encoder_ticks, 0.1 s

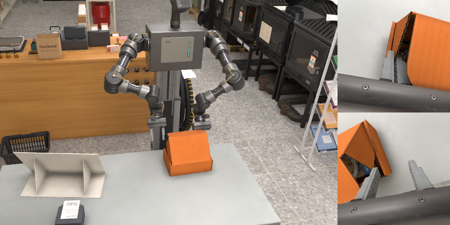R joints 71 32 -96 107 -70 -43 -12, 533 -203 990, 42 0 -91, -16 -99 -7, 55. L joints 72 9 -122 96 -47 -72 -10, 557 83 949, 78 1 -63, 2 -100 1, 2. Torso joints 928. Base. Camera 2116 -561 2162, -83 22 -52, 23 97 4
2857,2417,961,3264,1253,1556,1914,55,2867,2147,657,3138,1509,1228,1931,2,928,0,0,2048

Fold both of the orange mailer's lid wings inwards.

2929,2427,968,3223,1233,1757,2154,62,2869,2146,654,3139,1514,1227,1931,0,927,0,0,2048
